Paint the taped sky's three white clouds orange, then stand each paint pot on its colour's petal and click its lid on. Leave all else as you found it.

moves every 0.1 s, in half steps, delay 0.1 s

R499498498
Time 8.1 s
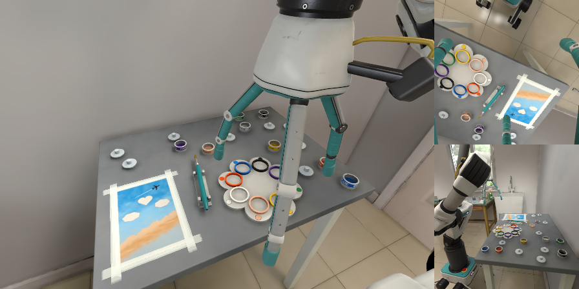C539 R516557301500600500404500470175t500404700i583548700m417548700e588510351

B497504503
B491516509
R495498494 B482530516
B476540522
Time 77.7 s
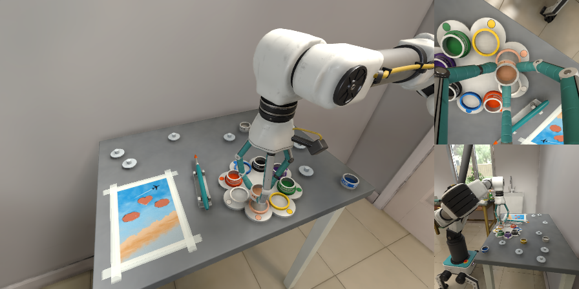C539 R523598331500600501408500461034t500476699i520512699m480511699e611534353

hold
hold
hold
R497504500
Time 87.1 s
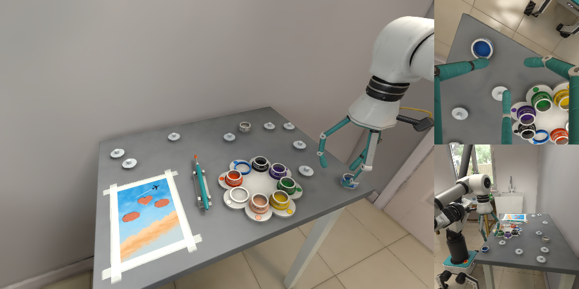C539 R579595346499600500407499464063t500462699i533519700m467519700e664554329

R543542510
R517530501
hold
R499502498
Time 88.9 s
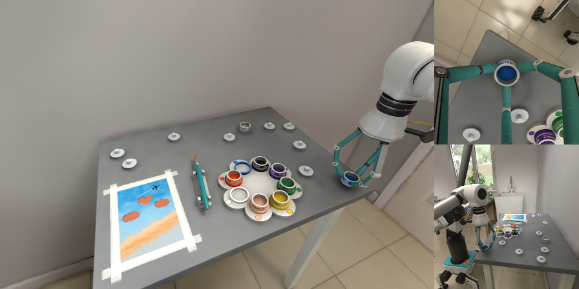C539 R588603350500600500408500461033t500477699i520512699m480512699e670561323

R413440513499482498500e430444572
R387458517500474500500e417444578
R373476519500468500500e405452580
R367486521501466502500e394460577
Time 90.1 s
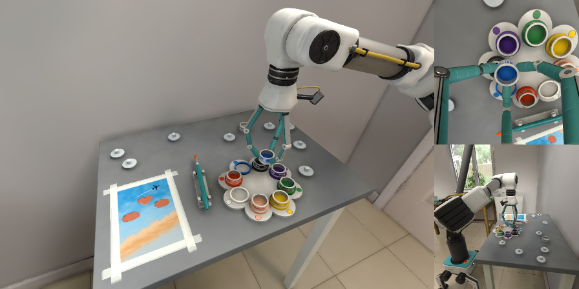C539 R527594360501600500441500419033t500477699i520512699m480512699e615543355

R427540511501484502500e442520519
R459542504e471522512
R484530500e492518507
Re501516504
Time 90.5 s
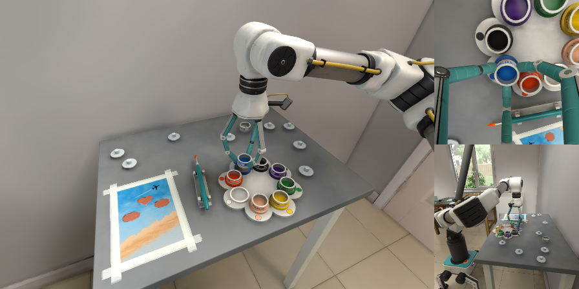C539 R518601362500600500447500415033t500477699i520512699m480512699e607546358

hold
hold
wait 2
R500502497
R500506497
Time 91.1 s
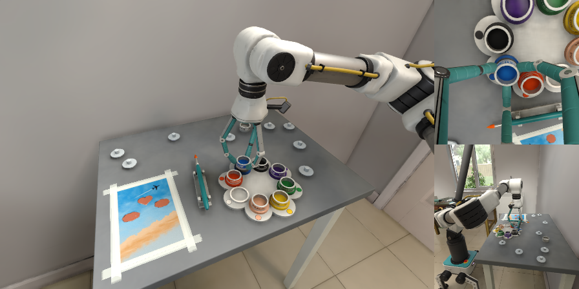C539 R518601362500600500447500415033t500477699i520512699m480512699e608547358

R500510497
R499512498
R499512498
R499510498
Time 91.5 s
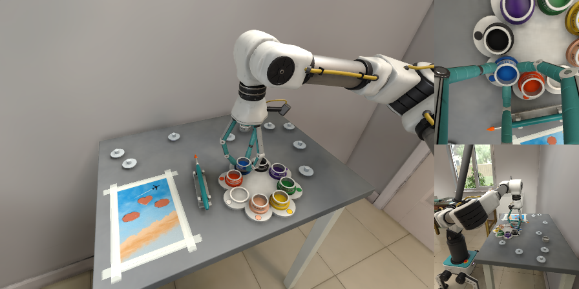C539 R518603362500600500447500415033t500477699i520512699m480512699e608548358

Ri484489495m519490494
hold
hold
Rt500509498i487492496m514493496
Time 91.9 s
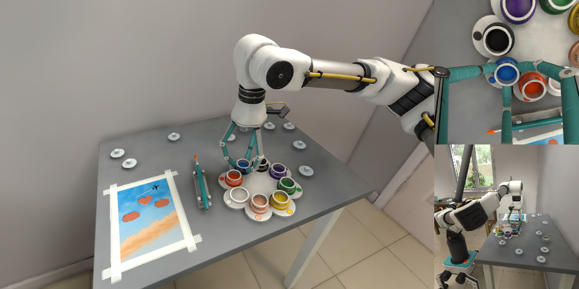C539 R518605362500600500447500415033t500477699i521512699m481512699e608548358

R500496497t500503499i495497499m504497499
Rt500499500i500501500m499500500
R500492497t500499500i501501500
R500478500t500498500i502501500m499501500
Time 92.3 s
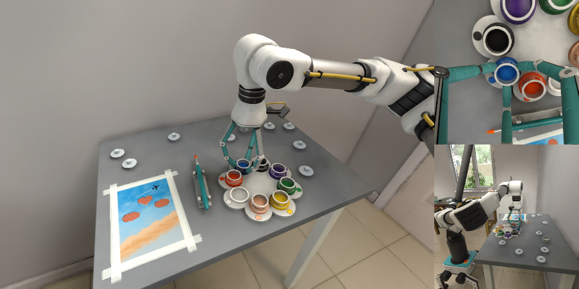C539 R518604362500600500447500415036t500476699i521513699m479512700e608548358

R501462507t500498500i502501500m498501500
R504444531500504500500t500494500i504502500m494503500
R509438562500506500500t500489500i509505500m490506500e493472492
R512452596500512500500t500489501i509505500m490505500e496466490
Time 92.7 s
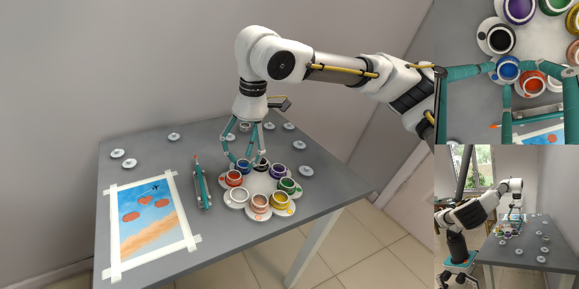C539 R518598365500600500446500416045t500471699i525514700m475515700e607545357

R518474620500516500500e493474492
R520490632502520499500e484494500
R522500637502522499500e474508507
R522502637503522500500e467516511
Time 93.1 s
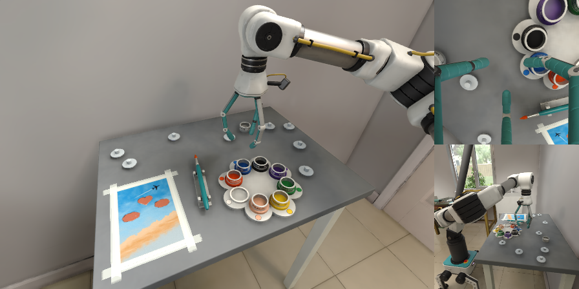C539 R520594382500600499440499420063t500462700i532519700m467519700e606542356

R521506636503522500500e458516510
R519516627503520500500e451520511
R517530613503518500500e451522511
R512540577e465528512
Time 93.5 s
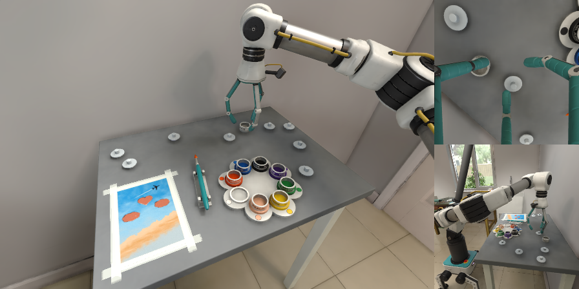C539 R524596408500600499429499430063t500462700i533519700m467519700e598545358

R507542544
R503530516
hold
hold
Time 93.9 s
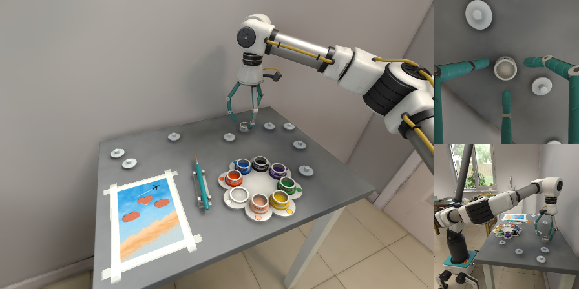C539 R526603416500600500427500432063t500462700i533519700m467519700e597548359

hold
R499512496t500504500i498499500m503499500
R499526496t500509500i493496500m508496500
R499526496t500513500i490494500m511494500
